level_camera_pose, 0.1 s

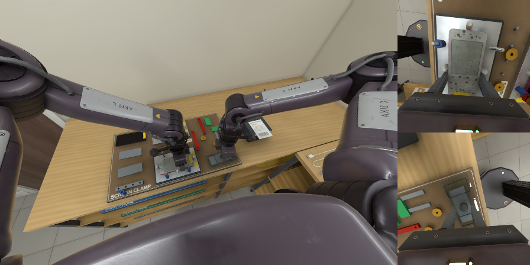R 114 563 283, 0 100 0, 7 0 -100, 34. L -85 580 258, -1 100 0, -28 0 96, 74. Base. Camera 626, 0 81 59, 100 0 0
R529641321500600500507500400034 L479645315499600500472500596074 B500500500

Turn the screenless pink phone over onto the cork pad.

L479646315499600500472500596089
